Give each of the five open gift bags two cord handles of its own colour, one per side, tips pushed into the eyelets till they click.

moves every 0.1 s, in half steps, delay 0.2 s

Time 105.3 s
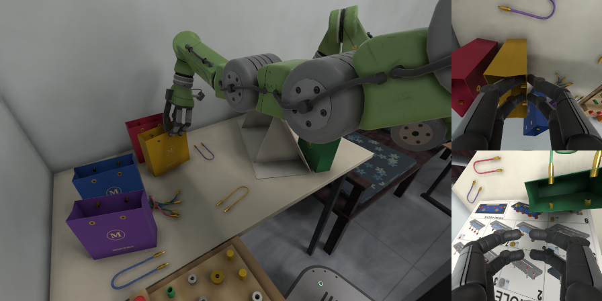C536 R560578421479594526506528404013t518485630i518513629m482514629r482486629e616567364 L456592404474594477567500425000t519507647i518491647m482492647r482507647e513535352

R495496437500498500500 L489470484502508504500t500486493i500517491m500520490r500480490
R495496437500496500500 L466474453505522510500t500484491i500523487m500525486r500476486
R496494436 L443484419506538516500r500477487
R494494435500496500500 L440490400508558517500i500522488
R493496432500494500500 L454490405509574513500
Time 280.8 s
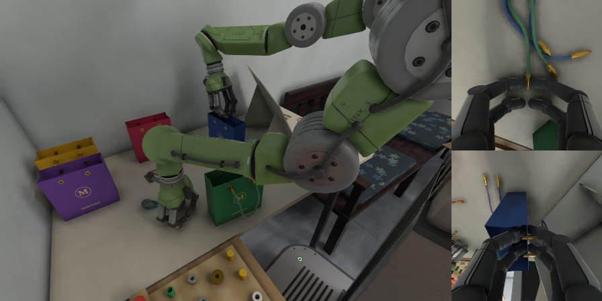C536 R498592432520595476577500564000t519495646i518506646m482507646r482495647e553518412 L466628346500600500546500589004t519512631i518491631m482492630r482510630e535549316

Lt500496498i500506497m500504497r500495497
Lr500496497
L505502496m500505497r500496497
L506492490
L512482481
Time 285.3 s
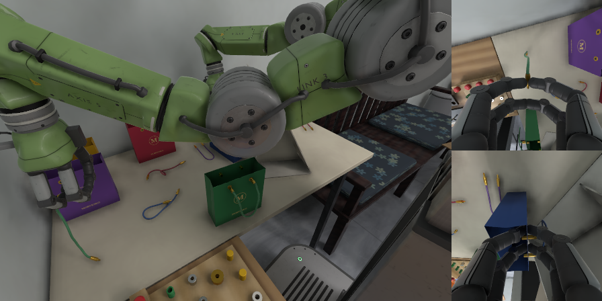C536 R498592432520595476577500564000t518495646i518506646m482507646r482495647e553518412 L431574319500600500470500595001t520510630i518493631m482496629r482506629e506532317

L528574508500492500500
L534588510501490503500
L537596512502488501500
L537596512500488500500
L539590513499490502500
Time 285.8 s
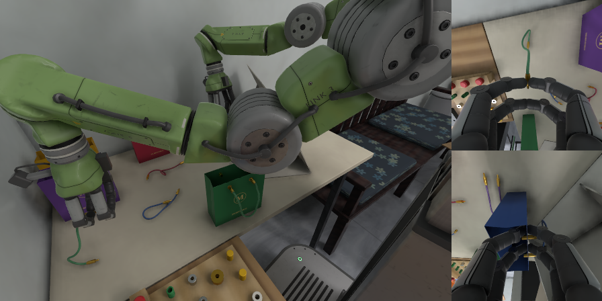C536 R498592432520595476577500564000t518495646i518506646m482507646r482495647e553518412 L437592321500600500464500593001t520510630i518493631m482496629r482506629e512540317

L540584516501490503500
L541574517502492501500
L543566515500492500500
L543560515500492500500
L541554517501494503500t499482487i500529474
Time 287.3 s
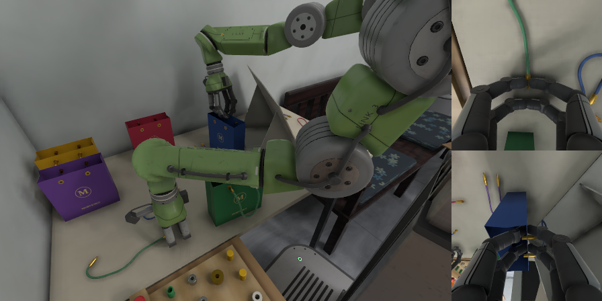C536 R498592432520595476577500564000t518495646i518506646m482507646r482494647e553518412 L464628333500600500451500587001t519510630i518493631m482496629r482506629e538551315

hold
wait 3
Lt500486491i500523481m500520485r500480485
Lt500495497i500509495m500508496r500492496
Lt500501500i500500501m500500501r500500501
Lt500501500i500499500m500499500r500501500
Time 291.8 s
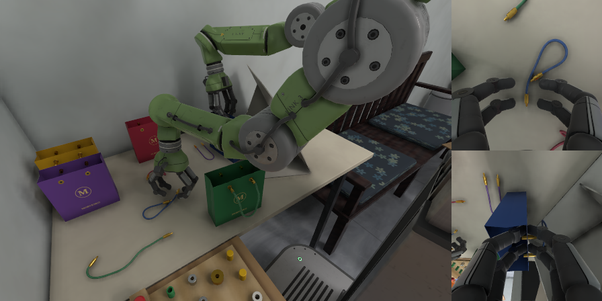C536 R498592432520595476577500564000t519495646i518506646m482507646r482494647e553518412 L459623363495596474402500519033t518525630i518476630m482475630r482524630e520549329

L503508499t500497500i500505500m500504500r500495500
L502508497t500496500i500505500m500504500r500495500
L501506498t500496500i500505500m500504500r500495500
Lt500496501i500505501m500504501r500496501
Lt500496500i500505500m500504501r500496501
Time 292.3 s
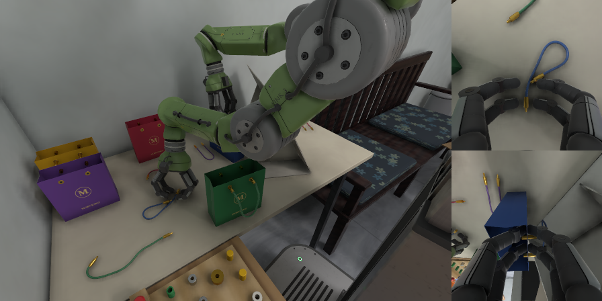C536 R498592432520595476577500564000t519495646i518506646m482507646r482494647e553518412 L459626363493593463401499517021t518521630i518483630m482481630r482517630e517549334

Lt500496500i500505500m500504501r500496501
Lt500496500i500505500m500504501r500496501
Lt500496500i500505500m500504501r500496501
L504502498t500496500i500505500m500504501r500496501
Lt500496500i500504500m500504501r500495501
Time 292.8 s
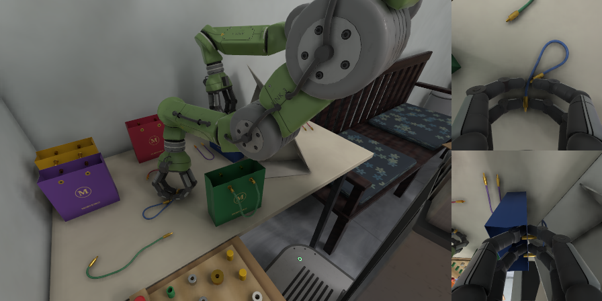C536 R498592432520595476577500564000t519495646i518506646m482507646r482494647e553518412 L459626363493593464401499517008t518514631i518490631m482487630r482511630e517549334

Lt500496500m500499500r500501500
Lt500495500m500499500r500501500
Lt500495500
Lt500499498i500503498m500502499r500497499
Lt500499498i500505497m500503499
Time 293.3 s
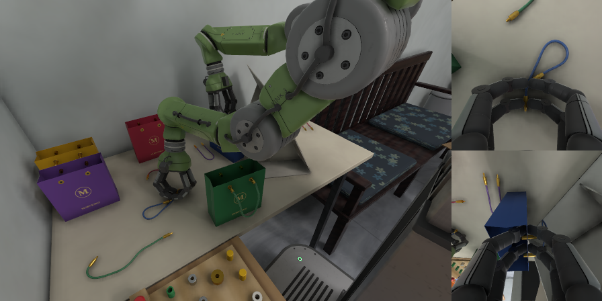C536 R498592432520595476577500564000t519495646i518506646m482507646r482494647e553518412 L459626363493593464401499517000t518508631i518495631m482489630r482509630e517549334

L508500505504508498500
L515496514507516497500i500504498
L521496523514524497500
L523496531519528496500
L525498532521532492500
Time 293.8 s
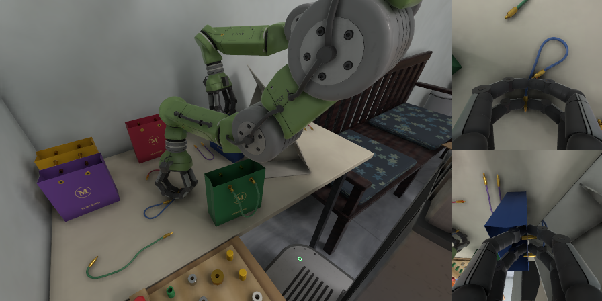C536 R498592432520595476577500564000t519495646i518506646m482507646r482494647e553518412 L460626365492594466403500523000t518508631i518496631m482489630r482508630e518549333

L523500531524532489500
L521504527525528487500
L519506526525526487500
L516508520522522488500t500499499i500503498
L512504515516516489500
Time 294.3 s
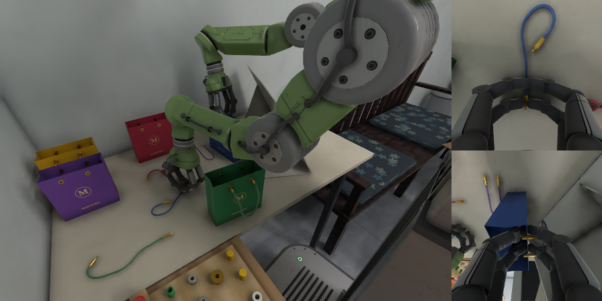C536 R498592432520595476577500564000t519495646i518506646m482507646r482494647e553518412 L466627374493599488412500548000t518508631i518496631m482489630r482508630e524551327

L507502507509508494500t501496497i500508495m500507496r500492496
Lt501492495i500512492m500512493r500488492
Lt500491495i500513492m500513493r500487492
Lm500514492r500486491
Lt500491495i500513492
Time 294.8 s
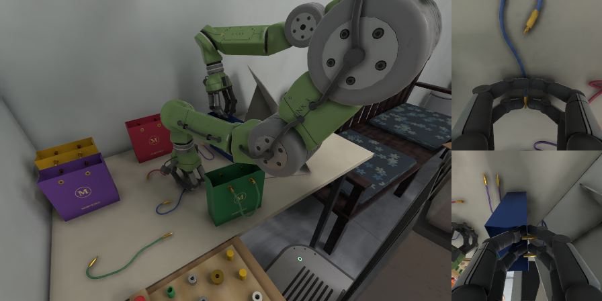C536 R498592432520595476577500564000t519495646i518506646m482507646r482494647e553518412 L468628378500600500419500559000t519508630i518497629m482489630r482508630e524551326

Lt500491494i500514491m500515491r500485490
hold
Lt500498497i500505495m500508495r500493494
Lt500511501i500488500m500493499r500509499
Lt500521502i500475501m500482500r500520500
Lt500520503i500473502m500479502r500522502
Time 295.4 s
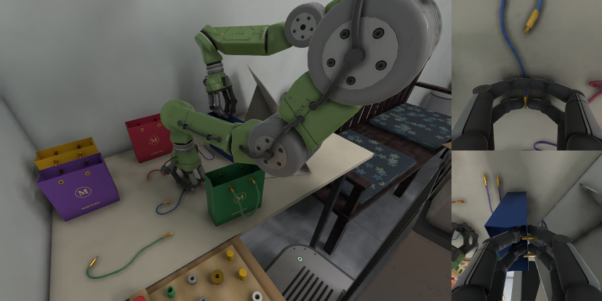C536 R498592432520595476577500564000t519495646i518506646m482507646r482494647e553518412 L468628378500600500419500559000t518508629i518497629m482490630r482508630e524551326

Li500476501m500486501r500515501
Li500483501
Li500488501m500499500r500502500
Lt500500499
Li500497501
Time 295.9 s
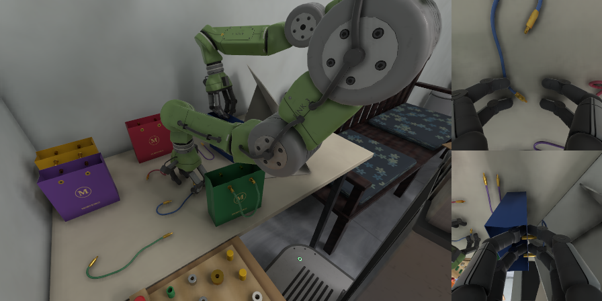C536 R498592432520595476577500564000t519495646i518506646m482507646r482494647e553518412 L468628378500600500419500559047t518530632i518466629m482470630r482530630e524551326

Li500499501
Li500501501
Li500502502
Li500504502
Li500505502
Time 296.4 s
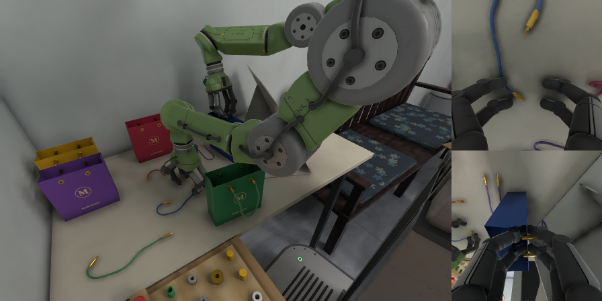C536 R498592432520595476577500564000t519495646i518506646m482507646r482494647e553518412 L468628377500600500419500559050t518530631i518464630m482470630r482530631e524551326

Li500505501
Li500506501
L500494500i500506501
L500486500i500506501
L500478500
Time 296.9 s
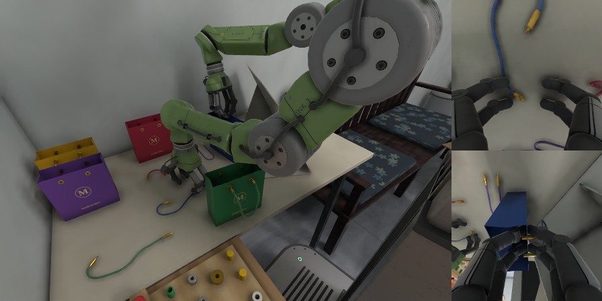C536 R498592432520595476577500564000t519495646i518506646m482507646r482494647e553518412 L468627377500600500419500558046t518530631i518468631m482470630r482530631e524551326

Rt499518490i501473484m501481490r501518491 L502472501i500500499
L502476501
L502484501i500498499
L500490500
hold
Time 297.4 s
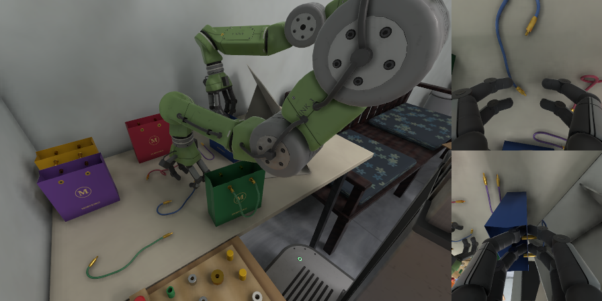C536 R498592432520595476577500564000t518495646i518506646m482507646r482494647e553518412 L468622378500600500419500558042t518530631i518472631m482470630r482530631e525550325

hold
hold
hold
hold
hold
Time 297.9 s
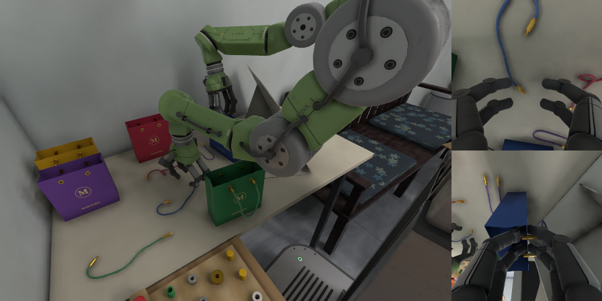C536 R498592432520595476577500564000t518495646i518506646m482507646r482494647e553518412 L468621378500600500419500559043t518530631i518471631m482470630r482530631e525550325

hold
hold
hold
hold
hold
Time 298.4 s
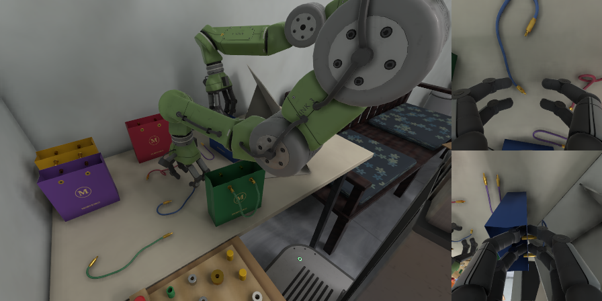C536 R498592432520595476577500564000t518495646i518506646m482507646r482494647e553518412 L468621378500600500419500559043t518530631i518471631m482470630r482530631e525550325

L507500493500478500500t500498500i500502500m500501500r500498500
L514502485500454500500t500494500i500505500m500505500r500495500
L519508481500440500500i500505500
L517514480500440500500i500505500m500505500r500495500
L514520485500456500500i500505500m500505500r500495500
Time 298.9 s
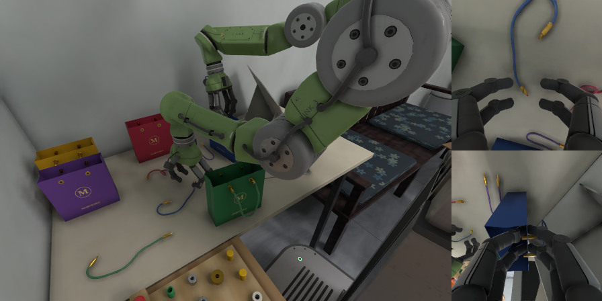C536 R498592432520595476577500564000t518495646i518506646m482507646r482494647e553518412 L470622376500600500408500539036t518526631i518473631m482473630r482527630e526551324

L508520491500474500500t500499499i500505500m500505500r500495500
L504518498t500498499i500505500m500505500r500495500
L503516499t500497500i500505500m500505500r500495500
L503512499t500497500i500505500m500505500r500495500
L501508498t500496500i500505500m500505500r500495500
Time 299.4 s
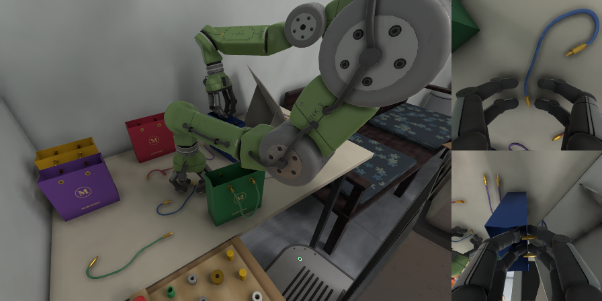C536 R498592432520595476577500564000t518495646i518506646m482507646r482494647e553518412 L472627373500600500401500512026t518522630i518481631m482480630r482520630e529552322

Lt500496500i500505500m500505500r500495500
L503504499t500496500i500505500m500505500r500495500
Lt500496500i500505500m500504500r500496500
Lt500496501i500504501m500504501r500496501
Lt500496501i500504501m500504501r500496501
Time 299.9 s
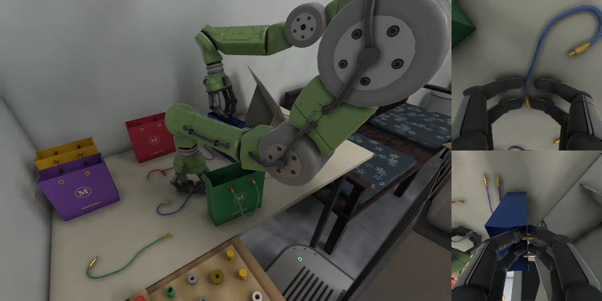C536 R498592432520595476577500564000t518495646i518506646m482507646r482494647e553518412 L472628373500600500401500512012t518516630i518488630m482488630r482513630e528552322

Lt500496501i500504501m500504501r500496501
Lt500496500i500505500m500499500r500501500
Lt500495500i500505500
Lt500495500i500505500
Li500505500
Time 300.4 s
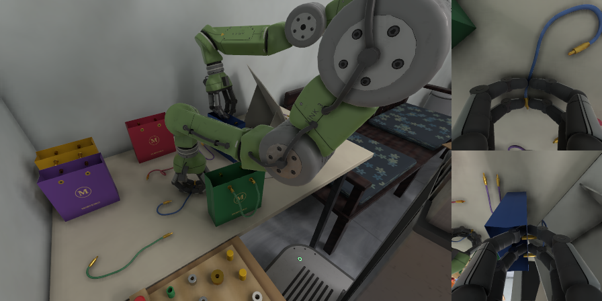C536 R498592432520595476577500564000t518495646i518506646m482507646r482494647e553518412 L472628373500600500401500512000t518510631i518494630m482490631r482510631e528552322

L504504498500500500500t500497498i500505497m500505498r500495498
Lt500490492i500516488m500516490r500484490
L504506498500500500500t500485488i500523481m500522484r500478484
L502502497t500486490i500521484m500519487r500481487
L504488498t500486490r500480487
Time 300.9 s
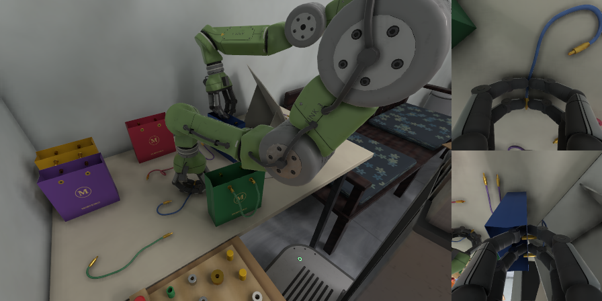C536 R498592432520595476577500564000t518495646i518506646m482507646r482494647e553518412 L472628373500600500401500512000t518509631i518495630m482491629r482509629e528552322

L504470500500502500500t500485490i500522484m500520486r500480486
L514444511496516502500t500485489i500523482m500521485r500479485
L527422522491530506500t500484489m500522485r500478485
L543406537488546511500t500484488i500524481m500523484r500477484
L554398549487558513500t500483487i500525480m500523483r500477483
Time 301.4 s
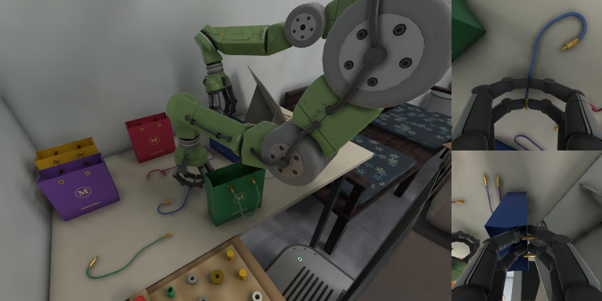C536 R498592432520595476577500564000t518495646i518506646m482507646r482494647e553518412 L474620375498600498402499519000t519508631i518495631m482491629r482509630e529551321

L561396553489560514500i500526479m500524482r500476482
L563400557491556514500t500482486i500526478m500525481r500475481
L562406563498552511500i500527478
L549420572506544506500i500527477m500526480r500474480
L503466578513530499500t500481485i500528476m500527479r500473479
